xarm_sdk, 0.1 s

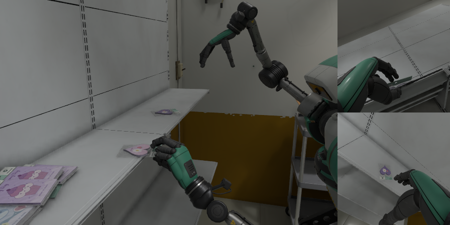R 501 -130 1335, 0 0 -100, 100 0 0, 96, tips 15 -12 123, 21 106 124, 4 106 125, -13 107 122, -28 104 102. L 605 299 1131, 94 -34 0, 0 0 -100, 23, tips 15 -28 125, 23 -66 126, 6 -66 125, -10 -40 66, -22 -39 60. Camera 351 974 1426, 30 -92 -25, -95 -30 -3
right.set_servo_cartesian([501.1, -130.0, 1335.5, -179.9, 0.0, 90.0])
right.set_gripper_position(850)
right.move_thumb(14.9, -12.0, 123.1)
right.move_index(21.1, 105.6, 124.2)
right.move_middle(3.9, 106.3, 125.3)
right.move_ring(-12.6, 106.7, 121.6)
right.move_little(-28.2, 104.3, 102.2)
left.set_servo_cartesian([604.8, 298.7, 1130.6, -90.3, -0.1, -109.9])
left.set_gripper_position(203)
left.move_thumb(14.7, -27.7, 124.5)
left.move_index(23.4, -65.7, 125.6)
left.move_middle(6.1, -65.5, 125.4)
left.move_ring(-9.7, -40.1, 66.0)
left.move_little(-21.6, -39.1, 59.6)

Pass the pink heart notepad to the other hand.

right.set_servo_cartesian([501.2, -130.2, 1335.4, -179.9, 0.0, 90.0])
left.set_servo_cartesian([604.8, 298.6, 1130.7, -90.3, 0.0, -109.9])
left.set_gripper_position(120)
left.move_thumb(14.7, -33.2, 124.5)
left.move_index(23.4, -60.2, 125.6)
left.move_middle(6.1, -60.5, 125.3)
left.move_ring(-9.7, -39.9, 66.7)
left.move_little(-20.6, -38.9, 60.1)
